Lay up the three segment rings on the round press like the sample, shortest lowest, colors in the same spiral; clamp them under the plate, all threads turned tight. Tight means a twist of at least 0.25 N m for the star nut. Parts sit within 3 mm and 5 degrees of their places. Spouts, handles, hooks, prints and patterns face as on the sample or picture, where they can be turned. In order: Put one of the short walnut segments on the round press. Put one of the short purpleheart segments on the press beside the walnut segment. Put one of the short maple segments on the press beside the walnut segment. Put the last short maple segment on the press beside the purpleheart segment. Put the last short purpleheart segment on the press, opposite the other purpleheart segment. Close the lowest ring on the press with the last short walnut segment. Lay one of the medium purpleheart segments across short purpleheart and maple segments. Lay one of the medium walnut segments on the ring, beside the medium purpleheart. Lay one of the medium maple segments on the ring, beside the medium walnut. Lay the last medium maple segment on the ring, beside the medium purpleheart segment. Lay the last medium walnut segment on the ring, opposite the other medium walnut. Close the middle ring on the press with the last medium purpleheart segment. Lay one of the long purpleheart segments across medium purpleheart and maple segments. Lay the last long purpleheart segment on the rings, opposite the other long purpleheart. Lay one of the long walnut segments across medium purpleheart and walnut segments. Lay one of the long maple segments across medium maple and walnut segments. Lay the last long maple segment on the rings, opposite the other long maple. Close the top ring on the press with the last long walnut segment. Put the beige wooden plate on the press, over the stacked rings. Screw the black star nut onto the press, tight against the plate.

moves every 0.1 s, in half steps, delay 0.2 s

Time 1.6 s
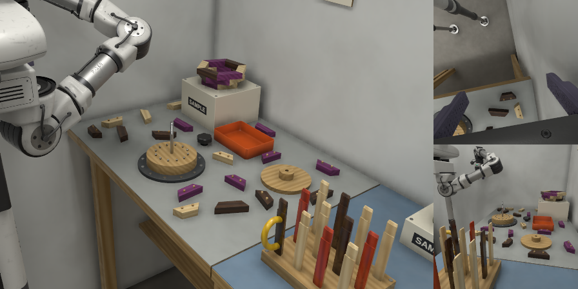C528 R363611577500600500440500580110e444587561

hold
R500494500
R500480500e500482500
R500464500e500464500
R500452500e500454500
R500450500e498452499
R500452500e498454499
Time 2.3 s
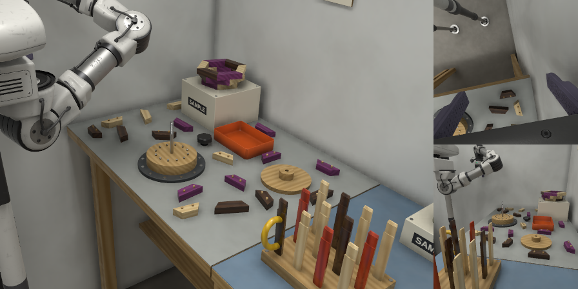C528 R363605577500600500440500580110e444583560

R500462500e500460500
R500476500e504468502
R500490500
hold
hold
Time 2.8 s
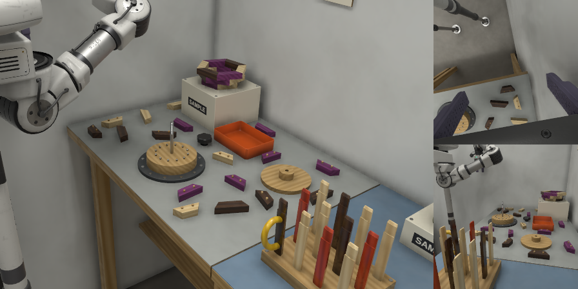C528 R363595577500600500440500580110e444572560

hold
hold
R512524504498514504460
R522548509495530506460
R528558512494536508460
R525558513495536509500
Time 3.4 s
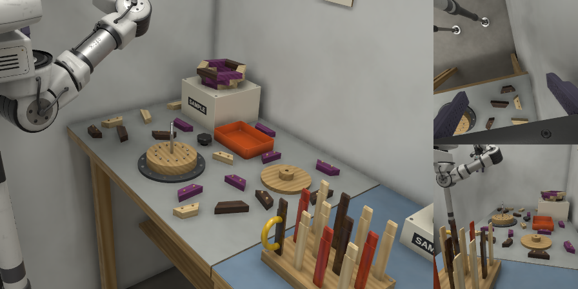C528 R363597577499600500443500582110e446572560

R526558511497536510460
R528558512497536510460
R528558515497536510473
R527558514497536510500
R527558514497536510500
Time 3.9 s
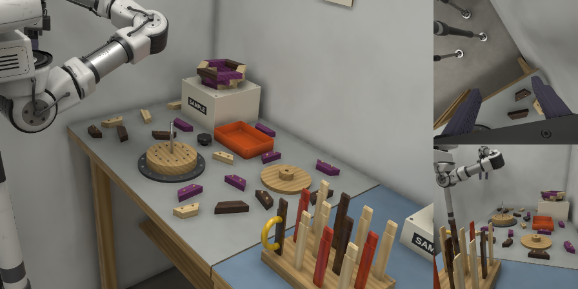C528 R371613580490599497473500596063e458582554

R527556514500536509500
R527556514502536510500
R528556515502536510500
R528556515502536510500
R528556516502536510500
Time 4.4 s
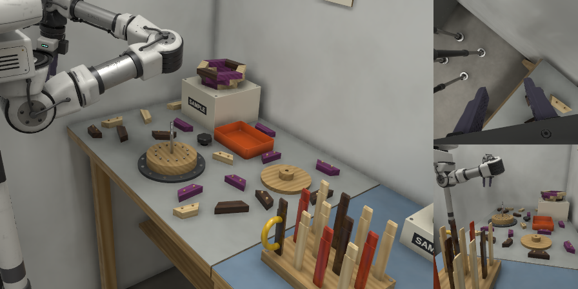C528 R378628584481598501506501600050e468591545

R529556517502536510500
R531556518502536510500
R532556517504538509500
R532554517504538509500
R533552519505536507500
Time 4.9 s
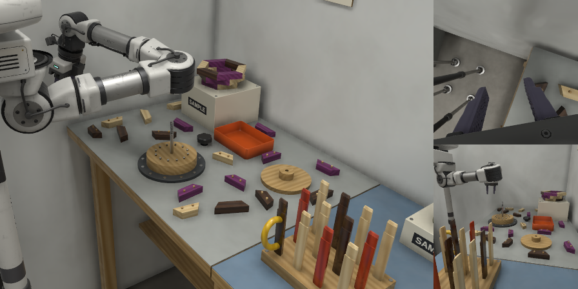C528 R386643589473596510539502592050e476601535

R533554519507536508500
R535552520507536508500
R538550522507536508500
R543546522508536506500
R541540521506534505500
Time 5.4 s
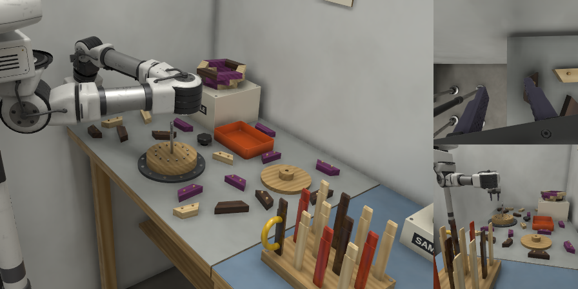C528 R395658594472593524567502574050e481611523

R527524514504520505500
R511508506502506501500
hold
hold
hold
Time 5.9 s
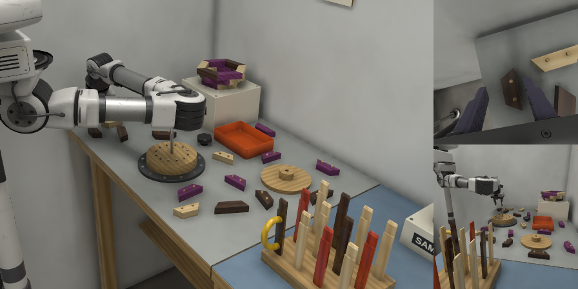C528 R403666598474590534582502557050e483617515

R505526498501500498500
R509552496500500496500
R507556495e497534492
R504540497e496530495
R500522500e499514497
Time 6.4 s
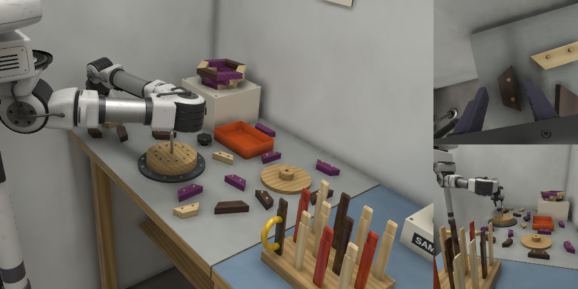C528 R404671597475591534582501557050e482619515

hold
hold
R501500498500500500460
R500500500500500500460
R500500500500500500460
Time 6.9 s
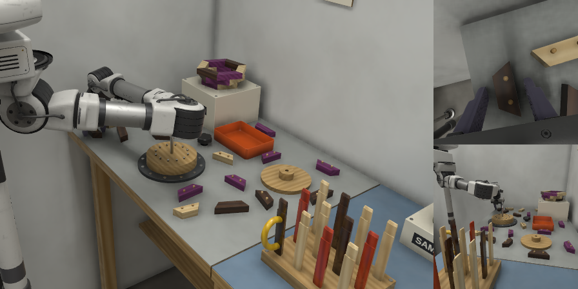C528 R404677597476591534582500557050e482623514

hold
hold
R500500500500500500463
hold
hold
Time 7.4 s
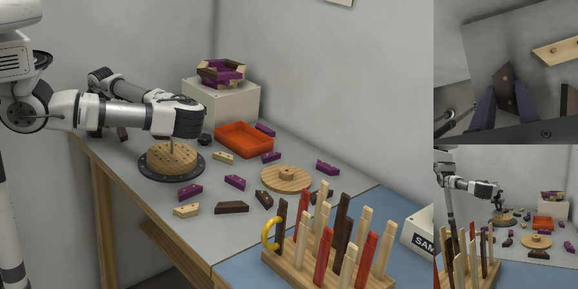C528 R404677597476591534582500557025e482623514

R500494500500502500500
R506466501500506500500
R515436501500510500500
R538416501500516500500
R559412499500522500500
R574414496500526500500
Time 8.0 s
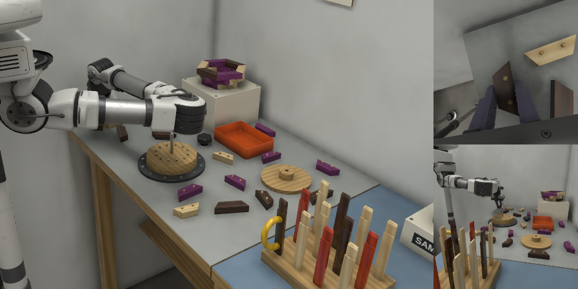C528 R406668597478591535585500553025e483619514

R581420492500526500500
R584426489500526500500
R586430486500526500500
R591434482500524500500
R592438475500524500500
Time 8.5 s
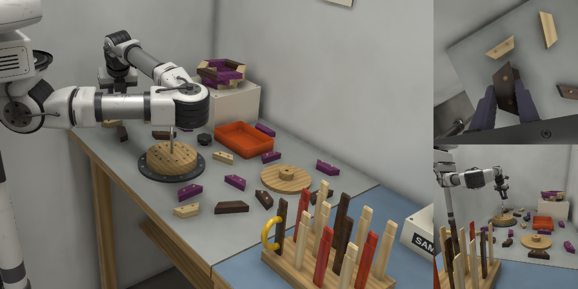C528 R426646595486591540595500532025e485607501

R593442469500526500500
R593446465500526500500
R593450460500524500500e491490435
R594456454500524500500e488494435
R594466445500526500500e485498429
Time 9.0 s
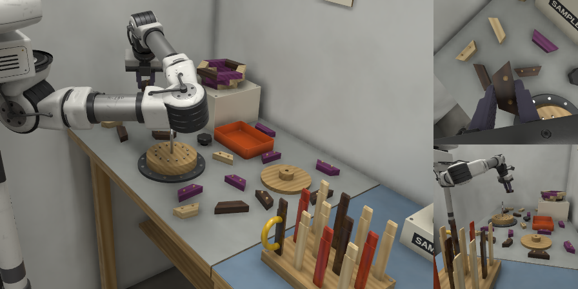C528 R451630587496591542600501509025e484601483

R589478436500526500500e480500429
R584496429500526500500e476512420
R577516425498526499500e473520421
R561542426498524499500
R546566429500524500500
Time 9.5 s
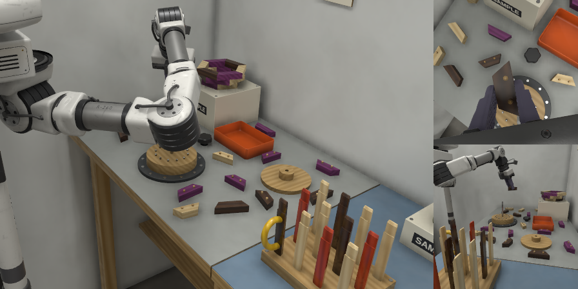C528 R474624571505590542599501486025e480601464

R530584437500526500500
R516594447500524500500
R503598459498520499500
R499598468500514500500
R495586475500508500500
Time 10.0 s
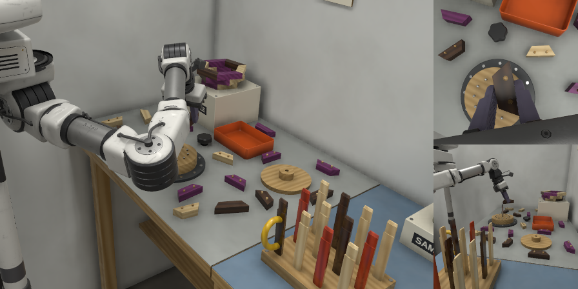C528 R483644554514591540593501464025e471613445

R493568483
R495536493
R496512498
hold
hold
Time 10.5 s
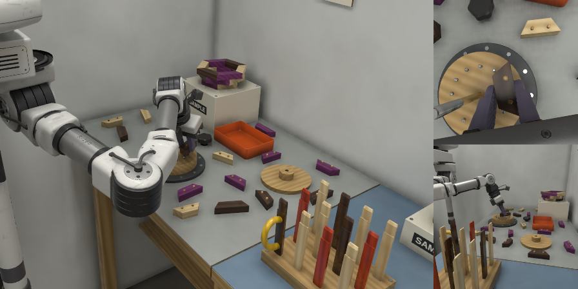C528 R482661549516591539591501460025e464623438

R501510498498498499500
R502520496498496499500
R502526496
R503526499
R500518500
hold
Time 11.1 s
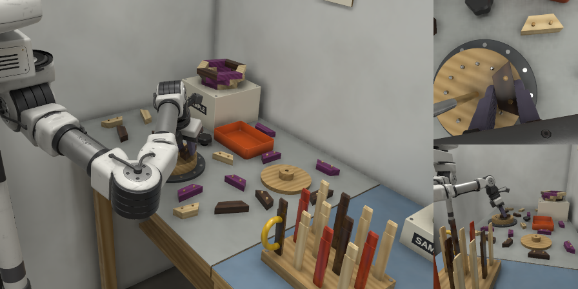C528 R482665549516591539592500461025e464625438

hold
R500500500
hold
hold
hold
R500500500500500500512
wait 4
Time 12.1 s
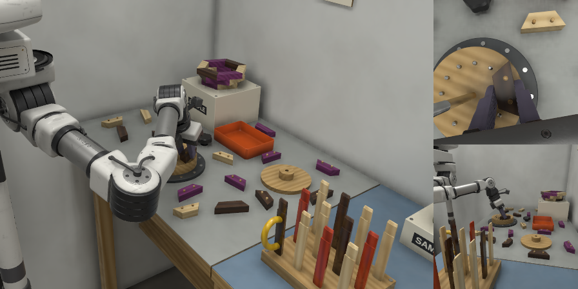C528 R483667549516591539592500461025e463626438

hold
R502490501
R508464502500504500500
R526448507500508500500
R559456517501514503500
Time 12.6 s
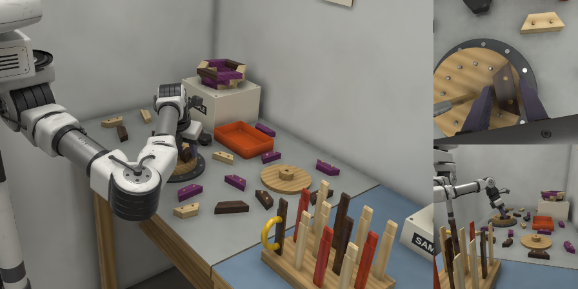C528 R483665549516591539592500461037e463625438

R587476527503520504500
R601494532503522504500
R602502533501522503500
R603508531501522503500
R603514531502522501500
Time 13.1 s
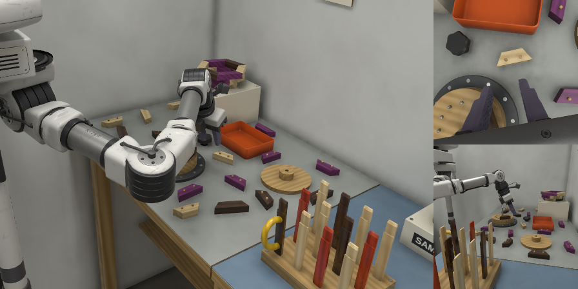C528 R502657555520591537585503447037e470620445

R601518532504522502500
R601522532504522502500
R602524530502522501500
R594526528502522501500
R580528523502518501500
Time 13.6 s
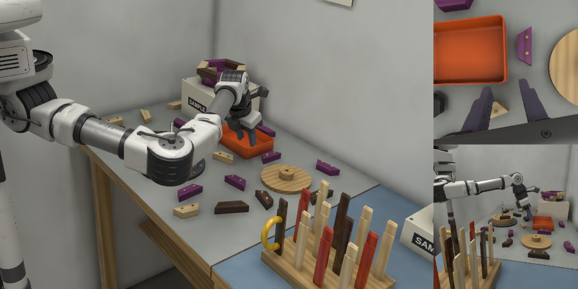C528 R529661563524591535573507431037e478620460

R561524518502514501500
R531512509
R508504502
hold
hold
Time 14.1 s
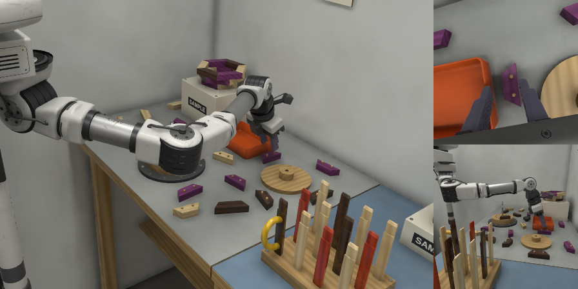C528 R545665568527591533564509423037e482620472

R503508499499500497500
R505516498
R504528500501500498500
R502536501
R500540500
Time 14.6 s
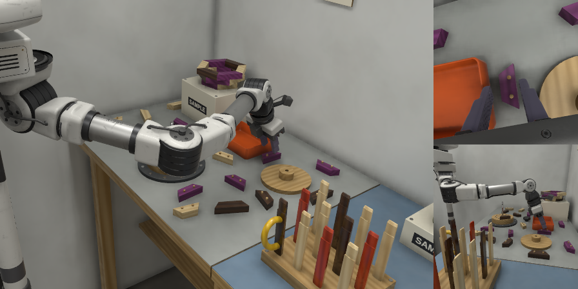C528 R546668567529590532564507423037e482621472

R500536500
R498522499
hold
hold
R500500500500500500463
